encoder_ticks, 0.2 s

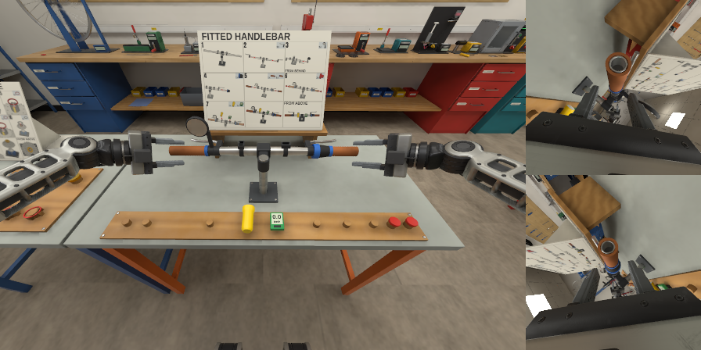R joints 41 67 -50 85 140 -44 32, 535 -286 1009, 52 77 -37, -49 -9 -87, 52. L joints 43 62 -50 84 135 -46 34, 540 253 1008, 46 -80 -38, 46 -14 88, 52. Torso joints 470. Base. Head 0 46. Camera 120 0 1344, 70 0 -72, 0 -100 0
2509,2807,1484,3012,3637,1547,2418,52,2535,2755,1480,3006,3580,1524,2432,52,470,0,0,2048,2048,2571

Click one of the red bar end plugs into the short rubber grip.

2538,2863,1459,3082,3559,1536,2456,52,2579,2769,1453,3051,3511,1486,2447,52,470,0,0,2048,2047,2570
